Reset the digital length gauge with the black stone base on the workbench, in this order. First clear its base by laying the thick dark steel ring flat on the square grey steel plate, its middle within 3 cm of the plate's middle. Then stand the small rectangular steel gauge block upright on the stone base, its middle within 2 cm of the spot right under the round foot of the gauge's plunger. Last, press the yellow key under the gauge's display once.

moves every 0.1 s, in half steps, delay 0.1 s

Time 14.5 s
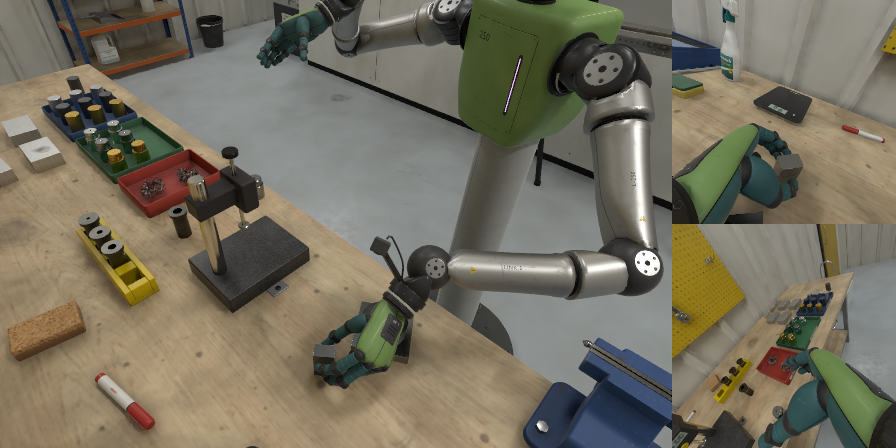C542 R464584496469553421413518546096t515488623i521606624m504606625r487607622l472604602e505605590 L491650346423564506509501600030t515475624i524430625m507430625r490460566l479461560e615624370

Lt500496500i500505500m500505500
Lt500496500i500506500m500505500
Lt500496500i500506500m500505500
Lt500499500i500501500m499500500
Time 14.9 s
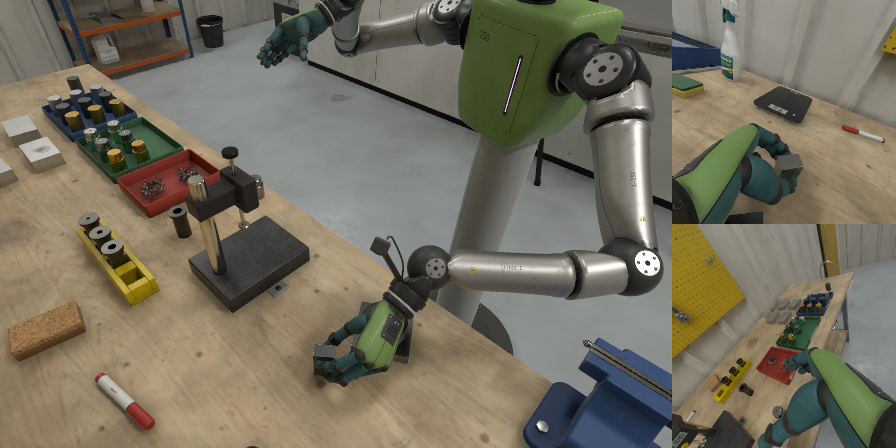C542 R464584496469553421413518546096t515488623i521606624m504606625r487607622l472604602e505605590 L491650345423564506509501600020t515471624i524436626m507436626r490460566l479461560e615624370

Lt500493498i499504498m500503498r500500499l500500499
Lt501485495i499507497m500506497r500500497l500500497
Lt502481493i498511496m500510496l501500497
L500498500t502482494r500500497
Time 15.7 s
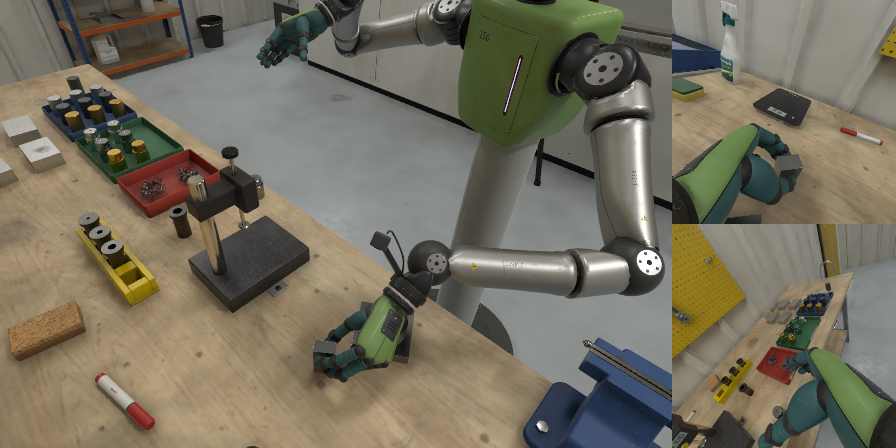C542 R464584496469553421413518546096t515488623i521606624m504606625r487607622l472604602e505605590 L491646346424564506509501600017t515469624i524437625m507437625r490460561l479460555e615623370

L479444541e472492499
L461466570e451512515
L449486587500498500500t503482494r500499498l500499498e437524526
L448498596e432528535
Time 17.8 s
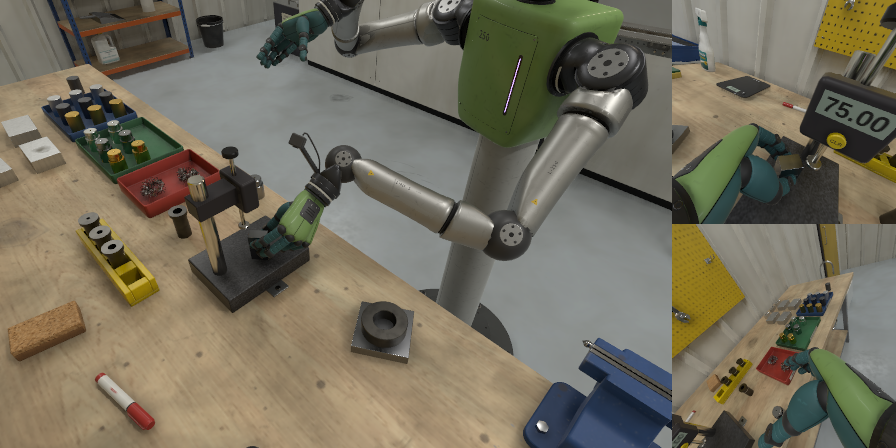C542 R464584496469553421413518546096t515488623i521606624m504606625r487607622l472604602e505605590 L456638402424564504506500600017t515469624i524438625m507437625r490457556l478458551e572629396

L474506515
L486510507
L495512502
L500508500
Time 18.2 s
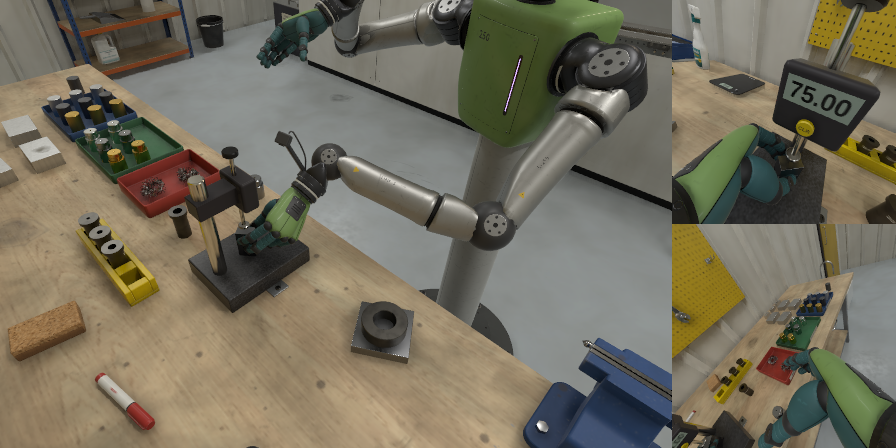C542 R464584496469553421413518546096t515488623i521606624m504606625r487607622l472604602e505605590 L451640405424564504506501600017t515469624i524438625m507437625r490457556l478458551e567628401

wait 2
L499506502t502491497i499505498m499505498
Lt499500500i500501500m500501500
L500504500t500501500i500499500m500499500
Lt500501500i500498500m500498500
L499502502t500502500i500498500m500498500
L502498501t500502500i500497500m500497500e500496494
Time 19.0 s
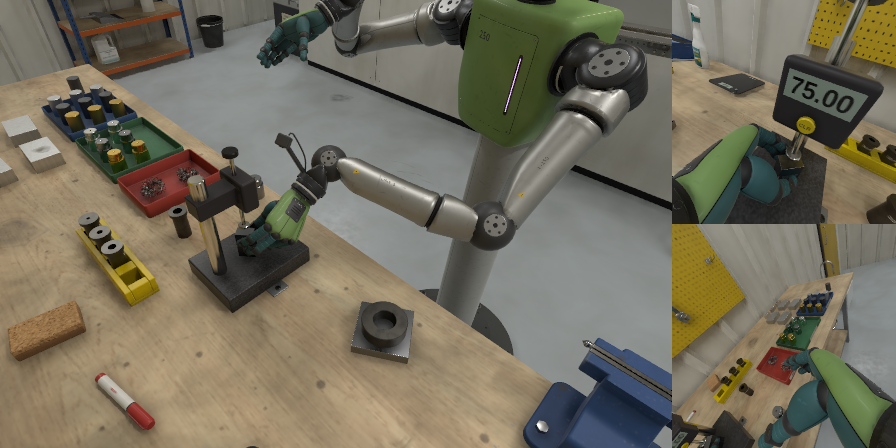C542 R464584496469553421413518546096t515488623i521606624m504606625r487607622l472604602e505605590 L450640405423564504506501600021t516471624i524436626m507435625r490457556l478458551e568629401

L518492499t500508500i500492500m500492500r500502504l500501503e510500485
L536488497t500513500i499487500m500487500r500501503e524506479
L555484497t500515500i499486500m500486500r500502506l501502506e537512472
L565476500r500500504l500501504e542512472
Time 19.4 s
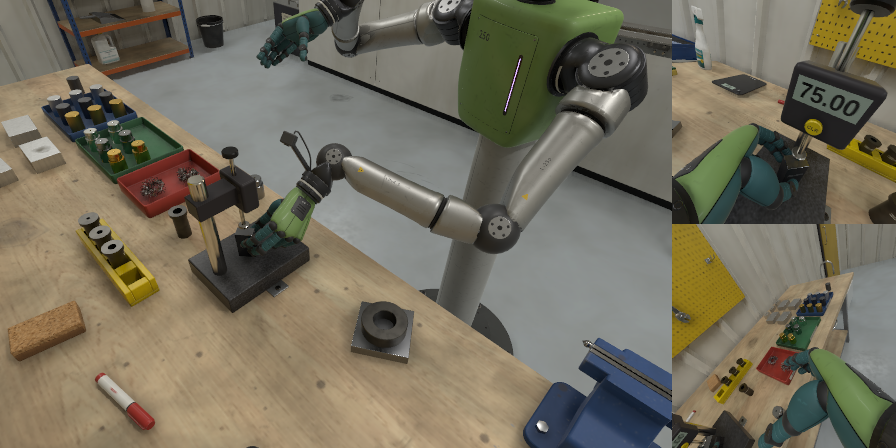C542 R464584496469553421413518546096t515488623i521606624m504606625r487607622l472604602e505605590 L454639405424564504506501600037t516479624i524427626m507426625r490458558l478459553e570629398

L564462517500496500500r500501503l500500503e526510483
L551448540500492500500m499499500r500500502l500500502e499502502
L517444563500488500500r500500502e461492532
L486444576500486500500r500500502e432482556
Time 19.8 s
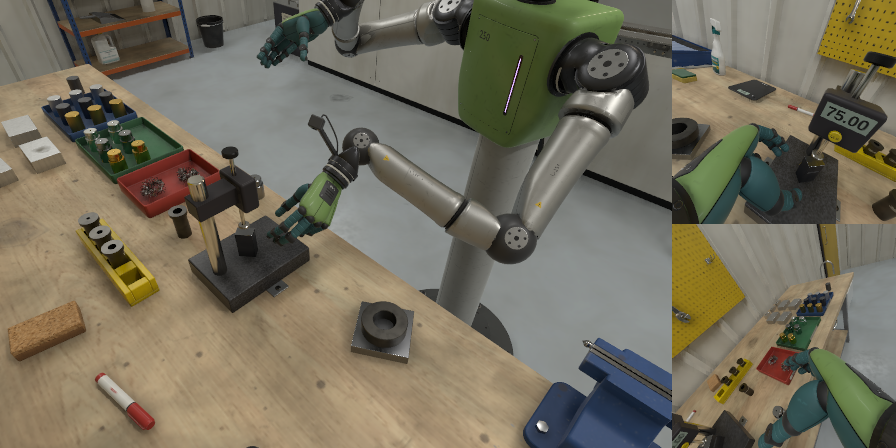C542 R464584496469553421413518546096t515488623i521606624m504606625r487607622l472604602e505605590 L467631409423564502503501600056t515489624i524418626m507417625r490459563l478460557e575631395

L472444575500486500500r500500502l500500501e425472562
L470448559500488500500
L473460528
L475470503501498498500
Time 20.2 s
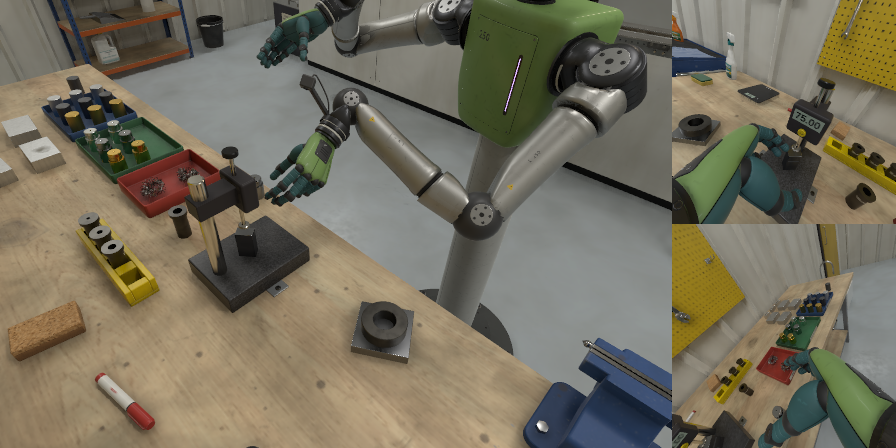C542 R464584496469553421413518546096t515488623i521606624m504606625r487607622l472604602e505605590 L463619423423564494493501600057t515489624i524418626m506417625r490459565l478460559e561626407

L486484492l501501501
hold
L500498500499500502500
hold
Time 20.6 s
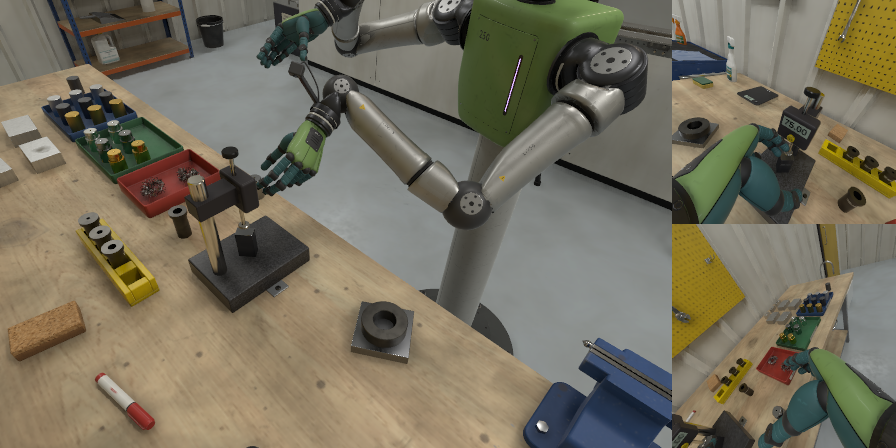C542 R464584496469553421413518546096t515488623i521606624m504606625r487607622l472604602e505605590 L460615423424565494492500600057t515489624i524418626m506417625r490459565l479461560e557622409

hold
hold
L497500497
L495500491
L496500490
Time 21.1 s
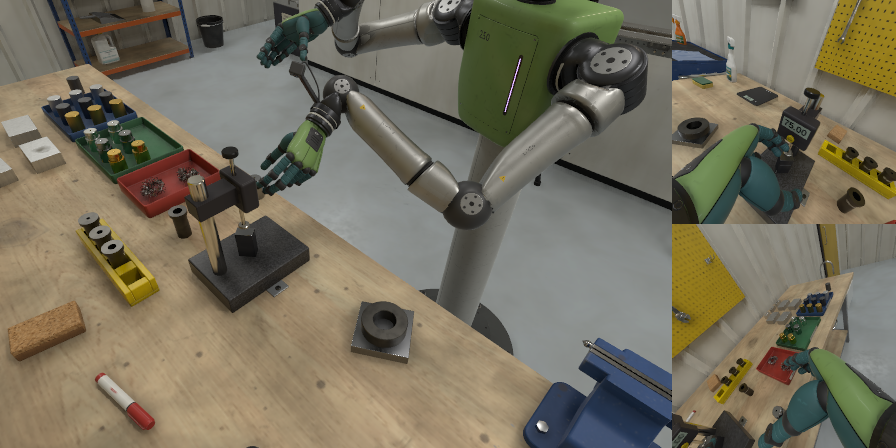C542 R464584496469553421413518546096t515488623i521606624m504606625r487607622l472604602e505605590 L460615423423564494492501600057t515489624i524418626m506417625r490459566l479461560e558622409

L495500491
L494500493
L494500493
L494500493
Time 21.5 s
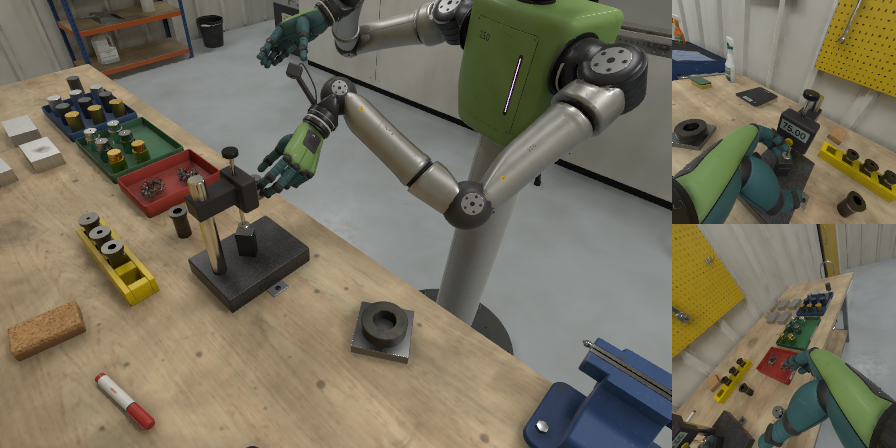C542 R464584496469553421413518546096t515488623i521606624m504606625r487607622l472604602e505605590 L459615421423564494492501600057t515489624i524418626m506417625r490459566l479461560e557622408

L494500493
L492500493
L492500493
L500500500i501498500
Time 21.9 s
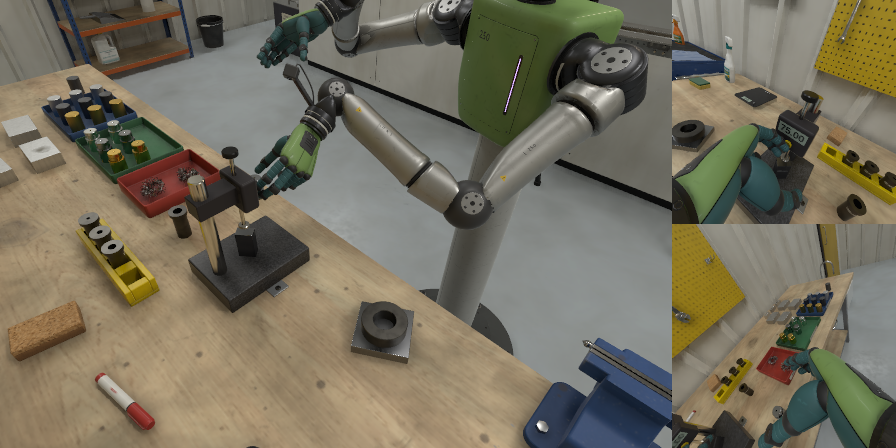C542 R464584496469553421413518546096t515488623i521606624m504606625r487607622l472604602e505605590 L457614420423564493492501600056t515489624i523419626m506417625r490459566l479461560e557622408

hold
Li501496500
Li501496500
Li501496500
Li501496500
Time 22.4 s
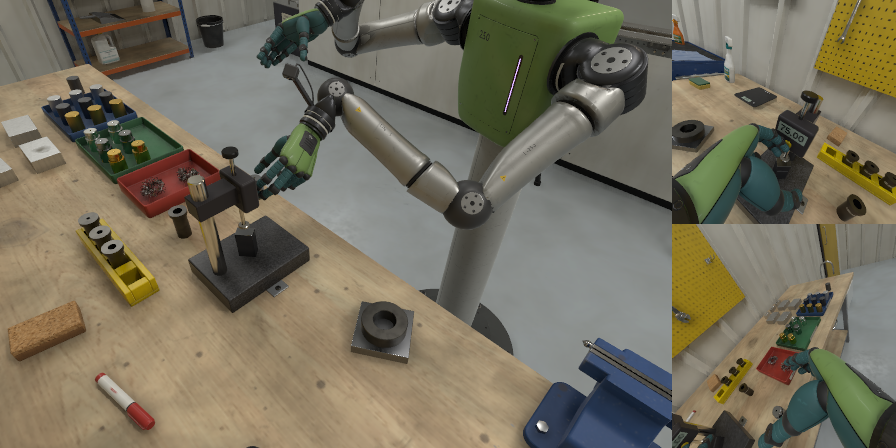C542 R464584496469553421413518546096t515488623i521606624m504606625r487607622l472604602e505605590 L457614420423564494492501600056t515489624i524419625m506417625r490459566l479461560e557622408

Li501495500
L510500508
L525500523
L547500532500506500500i500498500
L568500534500514500500i499502500e535528478
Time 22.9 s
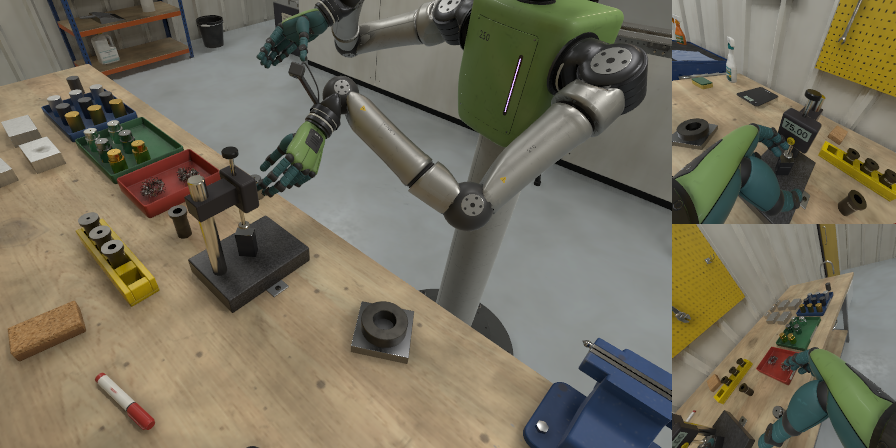C542 R464584496469553421413518546096t515488623i521606624m504606625r487607622l472604602e505605590 L461614423423564494493501600058t515489624i524414625m506417625r490459566l479461560e558623408

L576502526500520500500i499503500e544528466
L572502520500522500500e547526465
L561502514501520498500e542520470
L546500510501514498500
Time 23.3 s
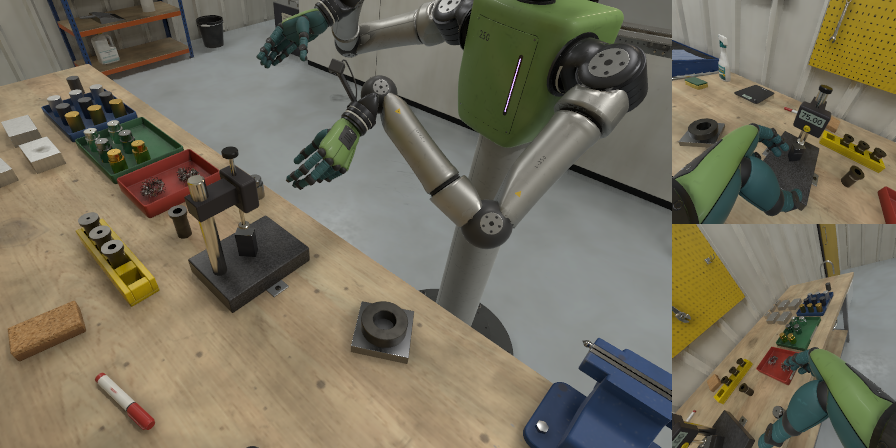C542 R464584496469553421413518546096t515488623i521606624m504606625r487607622l472604602e505605590 L477615429423564505507501600057t515489624i524417625m506417625r490459566l479461560e567629402

L527500507500510500500
L510500502
hold
hold
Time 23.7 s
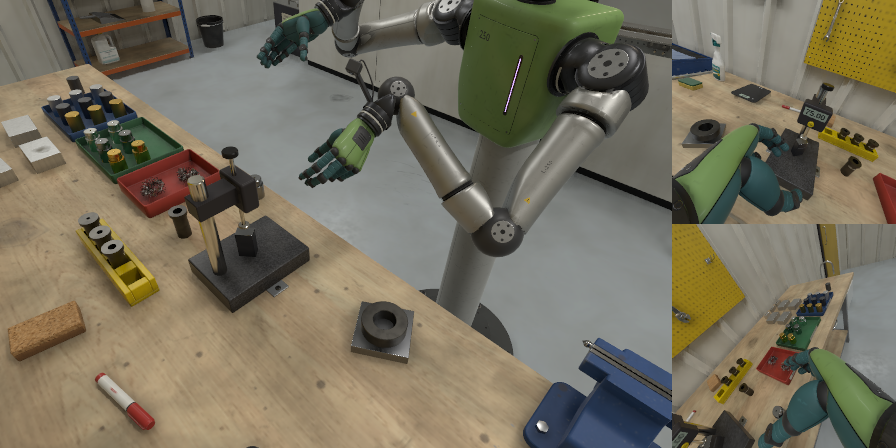C542 R464584496469553421413518546096t515488623i521606624m504606625r487607622l472604602e505605590 L482615430424564510513501599057t515489624i524417625m506417625r490459566l479461560e571631399

hold
hold
hold
hold
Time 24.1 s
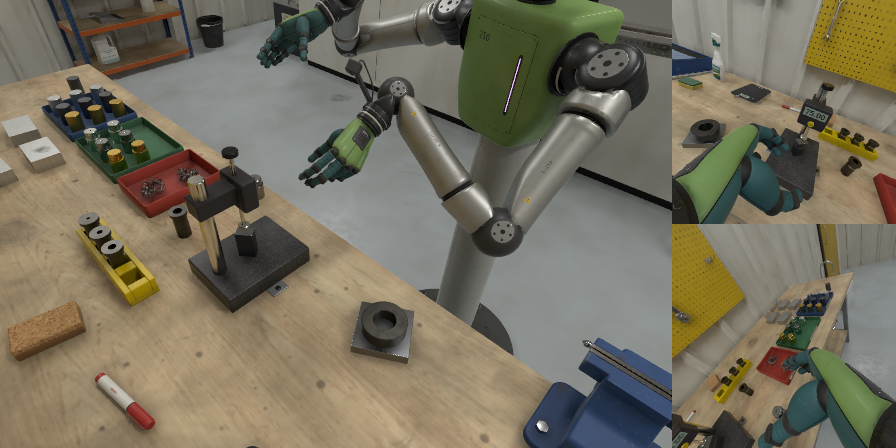C542 R464584496469553421413518546096t515488623i521606624m504606625r487607622l472604602e505605590 L482615430424564510513500599057t515489624i524417625m506417625r490459566l479461560e571631399

hold
hold
